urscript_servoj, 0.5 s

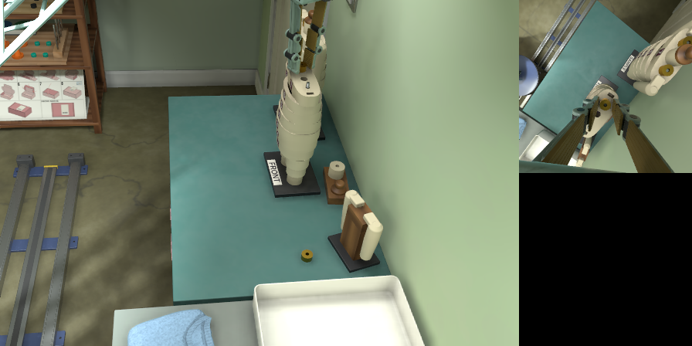R joints 6 53 51 0 76 -86, 1037 -110 330, 0 0 -100, 99 -17 0, 34. Torso joints 152. Base. Camera 86 -809 1010, 57 48 -66, 68 -73 7
servoj([0.1083, 0.9220, 0.8906, -0.0003, 1.3278, -1.5065])
rq_move(205)
set_torso([0.152])
set_base([0.000, 0.000, 0.0000])

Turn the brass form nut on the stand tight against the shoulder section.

servoj([0.1085, 0.9224, 0.8894, 0.0008, 1.3293, -2.3131])
